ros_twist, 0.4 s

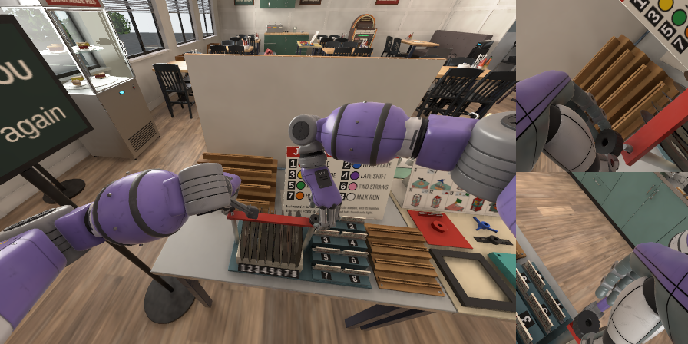R 427 -125 246, 0 0 -100, -90 -43 0, 44, tips 15 17 125, 21 76 126, 4 76 126, -13 77 122. L 427 121 248, 5 17 -98, -100 7 -4, 25, tips 14 -25 124, 22 -66 125, 4 -64 124, -12 -61 121. Base. Head 6 42. Camera 143 9 638, 73 8 -67, 11 -99 0

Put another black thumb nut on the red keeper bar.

right_twist: {linear: {x: 0.002, y: 0.003, z: -0.054}, angular: {x: 0.00, y: 0.00, z: 0.00}}
right_gripper: {position: 0.044}
right_thumb: {thumb_x: 0.000, thumb_y: 0.000, thumb_z: 0.000}
right_index: {index_x: 0.000, index_y: 0.000, index_z: 0.000}
right_middle: {middle_x: 0.000, middle_y: 0.000, middle_z: 0.000}
right_ring: {ring_x: 0.000, ring_y: 0.000, ring_z: 0.000}
left_twist: {linear: {x: 0.003, y: -0.012, z: -0.041}, angular: {x: -0.03, y: -0.03, z: 0.00}}
left_gripper: {position: 0.010}
left_thumb: {thumb_x: 0.000, thumb_y: 0.000, thumb_z: 0.000}
left_index: {index_x: 0.000, index_y: 0.000, index_z: 0.000}
left_middle: {middle_x: 0.000, middle_y: 0.000, middle_z: 0.000}
left_ring: {ring_x: 0.000, ring_y: 0.000, ring_z: 0.000}
cmd_vel: {linear: {x: 0.000, y: 0.000}, angular: {z: 0.000}}
head: {pan: 0.00, tilt: 0.00}
